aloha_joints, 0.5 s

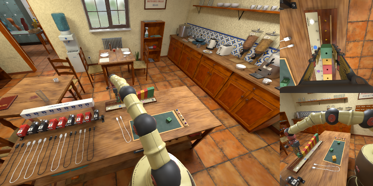R joints 11 61 13 39 0 67 102, 840 -152 104, -1 1 -100, 92 -40 -1, 39. Torso joints 250. Base. Camera 48 139 947, 57 -45 -69, -61 -79 0
[0.188, 1.070, 0.218, 0.682, 0.006, 1.176, 1.787, 0.30, 0.250, 0.000, 0.000, 0.000]

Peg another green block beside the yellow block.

[0.188, 1.073, 0.223, 0.684, 0.006, 1.163, 1.787, 0.00, 0.250, 0.000, 0.000, 0.000]
